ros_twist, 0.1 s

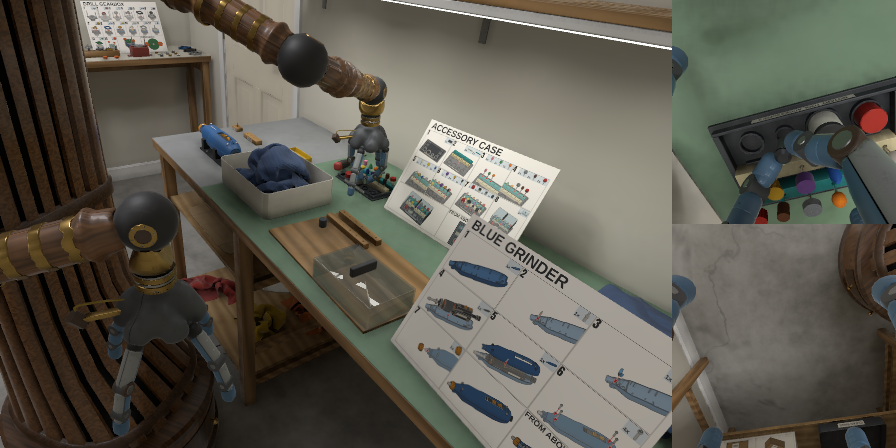R 503 -303 57, 0 0 -100, 0 100 0, 195, tips 0 -110 179, 109 0 179, 0 109 179, -109 0 179. L 566 622 52, 1 7 -100, -99 11 0, 11, tips 0 14 179, 116 0 177, 0 -16 179, -116 0 177. Base. Camera 903 -734 663, -26 83 -50, 94 34 7

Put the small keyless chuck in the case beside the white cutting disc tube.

right_twist: {linear: {x: 0.000, y: 0.000, z: 0.000}, angular: {x: 0.00, y: 0.00, z: 0.00}}
right_gripper: {position: 0.195}
right_thumb: {thumb_x: 0.000, thumb_y: 0.000, thumb_z: 0.000}
right_index: {index_x: 0.000, index_y: 0.000, index_z: 0.000}
right_middle: {middle_x: 0.000, middle_y: 0.000, middle_z: 0.000}
right_ring: {ring_x: 0.000, ring_y: 0.000, ring_z: 0.000}
left_twist: {linear: {x: 0.003, y: 0.001, z: -0.004}, angular: {x: 0.00, y: 0.00, z: 0.00}}
left_gripper: {position: 0.000}
left_thumb: {thumb_x: 0.000, thumb_y: 0.000, thumb_z: 0.000}
left_index: {index_x: 0.000, index_y: 0.000, index_z: 0.000}
left_middle: {middle_x: 0.000, middle_y: 0.000, middle_z: 0.000}
left_ring: {ring_x: 0.000, ring_y: 0.000, ring_z: 0.000}
cmd_vel: {linear: {x: 0.000, y: 0.000}, angular: {z: 0.00}}
